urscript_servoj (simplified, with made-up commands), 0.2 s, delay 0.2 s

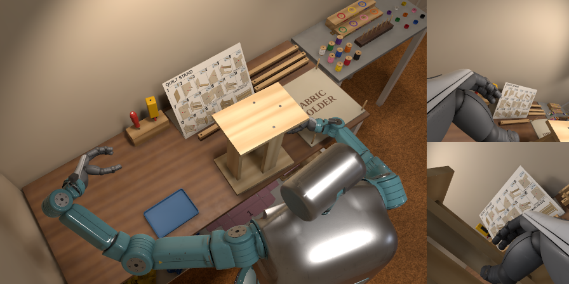R joints 30 30 -24 62 136 -60 -12, 521 -167 1005, -19 98 5, 98 19 0, 42, tips 15 19 124, 21 75 125, 4 75 125. L joints 53 70 7 59 110 -98 35, 436 520 1320, 11 -95 -30, -96 -17 21, 64, tips 15 -7 124, 21 -86 125, 4 -86 125. Torso joints 386. Base. Camera -223 401 2397, 48 -16 -86, -34 -94 -2
right: servoj([0.5168, 0.5228, -0.4240, 1.0760, 2.3711, -1.0534, -0.2070])
right: rq_move(145)
right: set_thumb([0.015, 0.019, 0.124])
right: set_index([0.021, 0.075, 0.125])
right: set_middle([0.004, 0.075, 0.125])
left: servoj([0.9164, 1.2244, 0.1164, 1.0381, 1.9217, -1.7056, 0.6100])
left: rq_move(85)
left: set_thumb([0.015, -0.007, 0.124])
left: set_index([0.021, -0.086, 0.125])
left: set_middle([0.004, -0.086, 0.125])
set_torso([0.386])
set_base([0.000, 0.000, 0.0000])

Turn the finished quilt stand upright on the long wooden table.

right: servoj([0.4745, 0.4865, -0.4418, 1.1896, 2.3262, -0.9475, -0.1778])
right: rq_move(143)
right: set_thumb([0.015, 0.018, 0.124])
right: set_index([0.021, 0.076, 0.125])
right: set_middle([0.004, 0.076, 0.125])
left: set_index([0.021, -0.087, 0.125])
